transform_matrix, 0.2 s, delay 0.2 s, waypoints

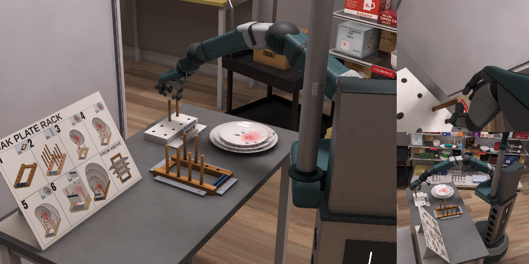R 511 619 119, 19 0 -98, 42 90 8, 11, tips 18 28 107, 18 66 108, 6 43 74. Base. Camera -1357 308 939, 89 10 -45, 11 -99 0
matrix: -0.886 0.424 0.187 0.511 0.432 0.902 0.004 0.619 -0.168 0.084 -0.982 0.119; gripper: 0.011; thumb: 0.018 0.028 0.107; index: 0.018 0.066 0.108; middle: 0.006 0.043 0.074
base: 0.000 0.000 0.000

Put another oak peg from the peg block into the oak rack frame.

matrix: -0.886 0.422 0.193 0.513 0.432 0.902 0.009 0.619 -0.170 0.092 -0.981 0.118; gripper: 0.012; thumb: 0.018 0.027 0.106; index: 0.018 0.067 0.107; middle: 0.006 0.043 0.073
